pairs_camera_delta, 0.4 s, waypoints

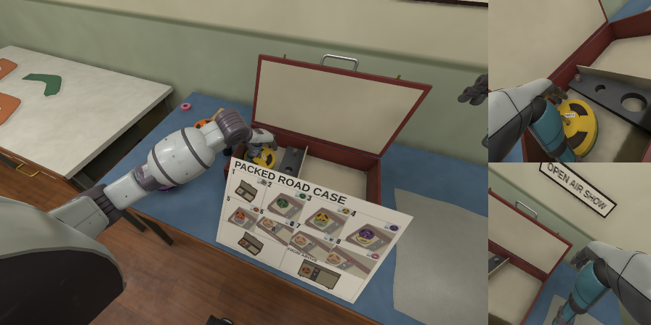R 461 -92 374, 0 62 79, 39 -72 57, 119, tips 21 -14 152, 30 130 154, 6 130 155. L 66 -21 775, 1 61 80, -72 56 -41, 119, tips 21 24 146, 30 -138 150, 6 -137 151. Base. Head 23 52. Camera 653, 0 -62 -79

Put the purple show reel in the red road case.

R: position x=+0 y=+0 z=+0 | L: position x=-14 y=-47 z=-63 rotation rx=+0.2 ry=-1.0 rz=-0.5 thumb thumb_x=+2 thumb_y=+0 thumb_z=+0 index index_x=+0 index_y=-2 index_z=-3 middle middle_x=+0 middle_y=-4 middle_z=-3 | base forward=+0 left=+0 turn_left=+0.0
